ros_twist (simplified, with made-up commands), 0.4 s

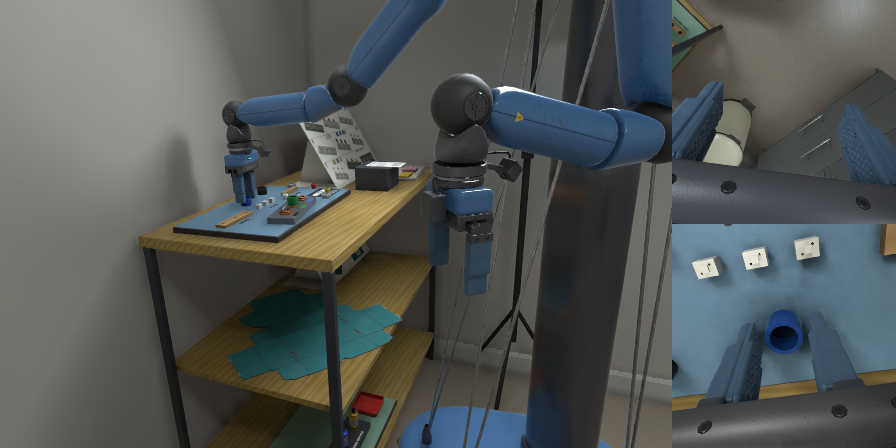R 541 -523 901, 0 0 -100, 59 81 0, 40. L 288 215 939, 0 0 -100, 0 100 0, 94. Base. Camera 578 749 1200, -21 -93 -30, -97 24 -5

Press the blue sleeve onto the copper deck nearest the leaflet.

right_twist: {linear: {x: 0.001, y: 0.000, z: -0.011}, angular: {x: 0.00, y: 0.00, z: 0.00}}
right_gripper: {position: 0.040}
left_twist: {linear: {x: 0.000, y: 0.000, z: 0.000}, angular: {x: 0.00, y: 0.00, z: 0.00}}
left_gripper: {position: 0.094}
cmd_vel: {linear: {x: 0.000, y: 0.000}, angular: {z: 0.000}}
